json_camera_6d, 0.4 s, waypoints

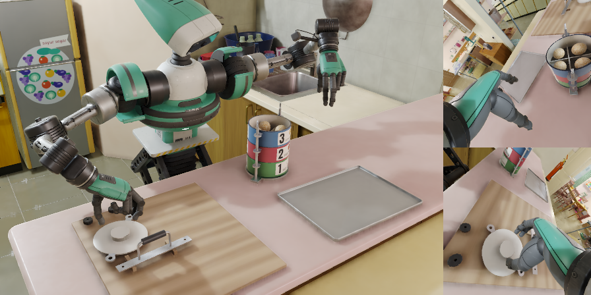R -251 168 1051, 0 89 46, 94 -16 30, 64, tips 15 7 124, 24 86 126, 6 86 125, -10 40 66, -21 39 59. L 325 -165 1372, 1 89 46, -3 -46 89, 96, tips 15 12 123, 23 -102 125, 6 -106 125, -10 -40 66, -21 -39 59. Base. Camera 701, -1 -89 -45
{"right": {"position": [-0.251, 0.168, 1.051], "rotation": [-0.341, -0.432, 0.835, 0.940, -0.159, 0.302], "gripper": 0.064, "thumb": [0.015, 0.007, 0.124], "index": [0.024, 0.086, 0.126], "middle": [0.006, 0.086, 0.125], "ring": [-0.010, 0.040, 0.066], "little": [-0.021, 0.039, 0.059]}, "left": {"position": [0.325, -0.165, 1.372], "rotation": [-0.999, 0.022, -0.024, -0.032, -0.456, 0.889], "gripper": 0.096, "thumb": [0.015, 0.012, 0.123], "index": [0.023, -0.102, 0.125], "middle": [0.006, -0.106, 0.125], "ring": [-0.010, -0.040, 0.066], "little": [-0.021, -0.039, 0.059]}, "base": [0.000, 0.000, 0.000]}

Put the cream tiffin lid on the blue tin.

{"right": {"position": [-0.252, 0.206, 1.071], "rotation": [-0.343, -0.433, 0.834, 0.939, -0.160, 0.304], "gripper": 0.063, "thumb": [0.015, 0.007, 0.124], "index": [0.024, 0.086, 0.125], "middle": [0.006, 0.086, 0.125], "ring": [-0.010, 0.040, 0.066], "little": [-0.021, 0.039, 0.060]}, "left": {"position": [0.325, -0.165, 1.372], "rotation": [-0.999, 0.022, -0.024, -0.032, -0.456, 0.889], "gripper": 0.096, "thumb": [0.015, 0.012, 0.123], "index": [0.024, -0.105, 0.124], "middle": [0.006, -0.106, 0.125], "ring": [-0.010, -0.040, 0.066], "little": [-0.021, -0.039, 0.059]}, "base": [0.000, 0.000, 0.000]}
